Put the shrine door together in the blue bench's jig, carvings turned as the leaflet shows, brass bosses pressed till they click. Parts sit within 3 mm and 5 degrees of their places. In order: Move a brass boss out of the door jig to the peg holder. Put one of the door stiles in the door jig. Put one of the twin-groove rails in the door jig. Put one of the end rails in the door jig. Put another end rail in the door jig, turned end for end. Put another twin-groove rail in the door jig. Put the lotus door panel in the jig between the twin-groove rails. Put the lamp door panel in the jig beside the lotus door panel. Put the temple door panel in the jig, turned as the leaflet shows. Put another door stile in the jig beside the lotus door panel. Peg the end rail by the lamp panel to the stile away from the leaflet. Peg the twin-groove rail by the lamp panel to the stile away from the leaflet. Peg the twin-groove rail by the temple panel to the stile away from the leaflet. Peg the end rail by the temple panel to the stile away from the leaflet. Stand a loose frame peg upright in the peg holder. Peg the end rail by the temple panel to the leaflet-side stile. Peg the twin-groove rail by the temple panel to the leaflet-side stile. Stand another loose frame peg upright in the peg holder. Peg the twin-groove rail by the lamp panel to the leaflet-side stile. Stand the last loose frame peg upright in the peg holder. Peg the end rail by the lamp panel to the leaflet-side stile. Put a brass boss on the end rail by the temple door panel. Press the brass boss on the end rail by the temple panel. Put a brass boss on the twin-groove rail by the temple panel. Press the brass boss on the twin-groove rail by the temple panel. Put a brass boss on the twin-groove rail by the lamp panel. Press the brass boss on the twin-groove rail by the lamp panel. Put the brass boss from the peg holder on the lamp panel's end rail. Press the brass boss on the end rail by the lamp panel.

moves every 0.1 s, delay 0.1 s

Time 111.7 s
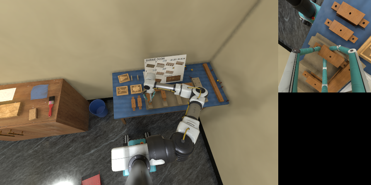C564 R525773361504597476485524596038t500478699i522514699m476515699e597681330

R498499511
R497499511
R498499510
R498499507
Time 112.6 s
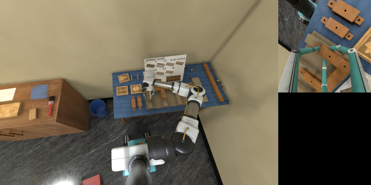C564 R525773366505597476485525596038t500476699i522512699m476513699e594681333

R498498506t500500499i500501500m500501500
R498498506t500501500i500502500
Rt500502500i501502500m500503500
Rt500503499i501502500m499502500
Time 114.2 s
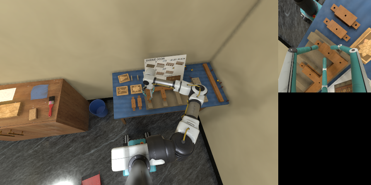C564 R523764367505597477466523591046t500469699i524514698m474515698e595676333

R476488497499463507500t500498501i505503501m498502501
R477493498499461507500
R479496498499460508500i505503501e486498508
R479497498499459508500m498501500e487498507
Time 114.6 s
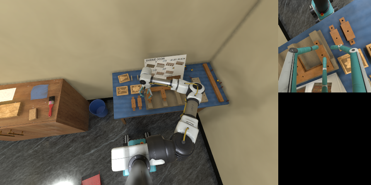C564 R517762366506597478432520571051t500467700i528516699m473516699e591676335

R478498498499459509500e485498508
R476498497499459509500
R474499497499459509500
R473499497499459508500
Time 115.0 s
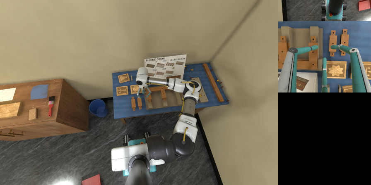C564 R508761366506598480404511524053t500467700i528516700m472517699e584675339

R472499498499460508500
R472499498499460508500
R473500498499459509500
R474501497499459509500e484500505
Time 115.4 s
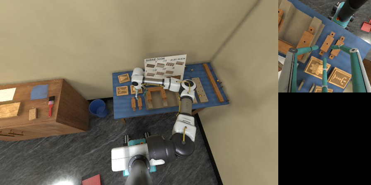C564 R499761366506598481403501476053t500467700i528516700m472517699e577676341

R476503496499459509500
R478504497499459508500
R480506497499459509500
R482508497500459509500
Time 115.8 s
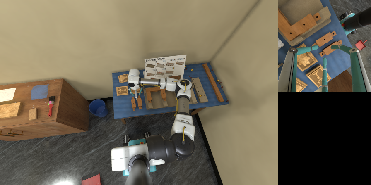C564 R492763365505598482426491433053t500467700i528516700m472517699e572677342

R483511496500459509500
R484514495500459509500
R485518495499460508500e491507500
R488522494499460508500e491508500
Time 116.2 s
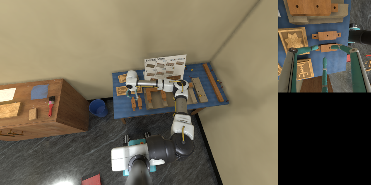C564 R486768364503598483467485407053t500467700i528516700m472517699e568679343

R492523494499464507500e494508499
R496521495500470507500
R498513496500481505500
R499506497
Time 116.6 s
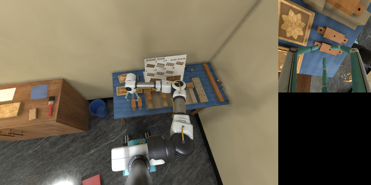C564 R485775362501598482504482402053t500467700i528516700m472517699e567682342

hold
R499499499500499500500
R499499499
hold
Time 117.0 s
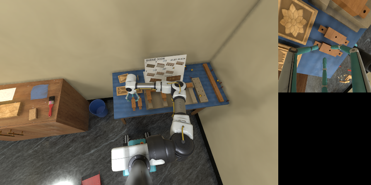C564 R485776362501598482507482402053t500467700i528516700m472517699e567682342

hold
R500501494510499500500
R502503488521498501500
R503505481531496502500
R503506479534496503500
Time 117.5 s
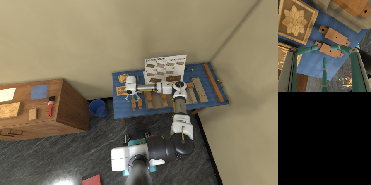C564 R485777361501600497509497400053t500467700i528516700m472517699e572683340

R500510484525497503500
R498515492514498503500
R498518500
R498519502t500503500i497498500m502499500
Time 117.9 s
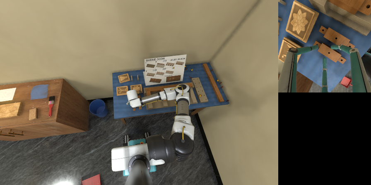C564 R485781359497597523512524404053t500467700i528516700m472517699e575688338

R499512502t500505500i495497500m504498500
R499506500t500505500
Rt500505500i495497500m504498500
Rt500501500i499500500m504498500
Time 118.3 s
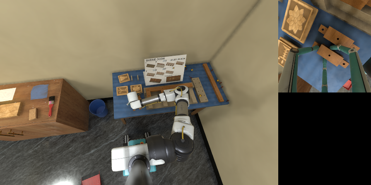C564 R485785360497597524512524404044t500472700i524514700m475515699e575690337

Rt500506498i492496497m507496498
Rt500512497i484491495m514491496
Rt500518495i478488493m521488493
hold
Rm521491493
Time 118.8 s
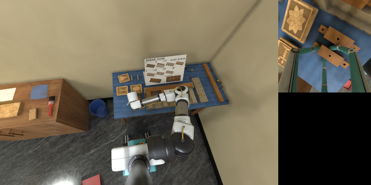C564 R485785360497597524512524404038t500475699i522513699m476512699e575690337

Rt500514496
Rm521492494
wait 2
R499488499500502500500m521493494
R500475499500505500500
R502457500501515500500
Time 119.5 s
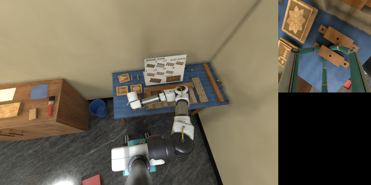C564 R485782360497597524510524403038t500476698i523513699m477513699e575689338

R507448499500525500500
R519452501500533500500
R533464502500536499500
R548480504500538499500t500512497m521493494
